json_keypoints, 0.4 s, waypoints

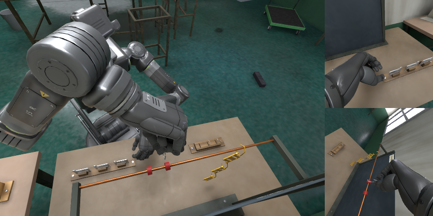R 630 -97 472, 30 -15 -94, 58 81 6, 0, tips 15 37 125, 17 50 125, 7 44 71, -10 40 64, -22 39 57. L 456 -84 109, -24 -43 -87, -88 48 0, 16, tips 15 -31 125, 21 -62 125, 4 -62 126, -12 -63 122, -28 -65 109. Base. Camera 712 -201 778, -42 44 -80, 69 72 4
{"right": {"points": [594.1, -79.6, 584.6, 624.5, -105.5, 471.0, 636.2, -89.3, 472.2], "thumb": [14.7, 37.2, 124.6], "index": [16.9, 50.3, 125.2], "middle": [6.5, 43.5, 71.5], "ring": [-9.8, 40.2, 63.9], "little": [-21.7, 39.2, 57.3]}, "left": {"points": [484.9, -32.6, 213.6, 440.0, -75.8, 109.4, 471.7, -93.1, 109.3], "thumb": [15.2, -31.1, 124.6], "index": [21.0, -62.4, 125.3], "middle": [4.1, -62.1, 125.5], "ring": [-12.5, -62.7, 121.7], "little": [-27.8, -64.6, 109.5]}, "base": [0.0, 0.0, 0.000]}

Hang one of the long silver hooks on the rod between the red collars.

{"right": {"points": [623.7, -108.6, 560.7, 654.8, -135.1, 447.4, 666.8, -118.6, 448.7], "thumb": [15.1, 41.7, 124.3], "index": [16.6, 51.0, 125.4], "middle": [6.5, 43.5, 71.4], "ring": [-9.8, 40.3, 64.3], "little": [-21.5, 39.2, 57.2]}, "left": {"points": [480.4, -54.1, 190.6, 435.8, -97.5, 86.5, 467.0, -114.7, 86.4], "thumb": [15.1, -31.2, 124.6], "index": [20.9, -62.0, 125.8], "middle": [4.1, -62.0, 125.5], "ring": [-12.5, -62.6, 121.7], "little": [-27.7, -64.5, 109.5]}, "base": [0.0, 0.3, 0.000]}
